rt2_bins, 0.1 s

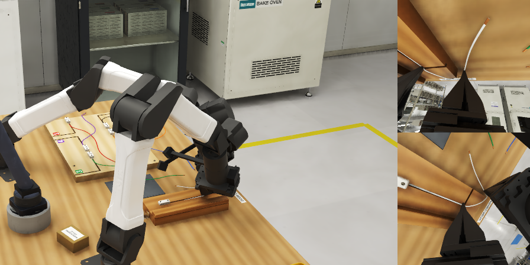R 402 -156 32, 35 25 -90, 76 49 43, 0. L 464 -112 14, 38 -30 -87, 62 78 0, 0. Camera -512 -1275 914, 56 70 -44, 80 -60 5

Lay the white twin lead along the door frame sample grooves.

0 128 128 128 128 128 128 255 127 129 132 129 129 128 255
